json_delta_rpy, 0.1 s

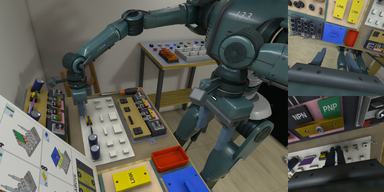R 604 -121 37, 0 0 -100, 1 -100 0, 8. L 329 274 216, 0 0 -100, 0 -100 0, 62. Base. Camera 609 520 534, -32 -76 -56, -94 35 6

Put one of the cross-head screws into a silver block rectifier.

{"right": {"position": {"x": 0.0, "y": -0.1, "z": 2.3}, "grip": 0.07}}
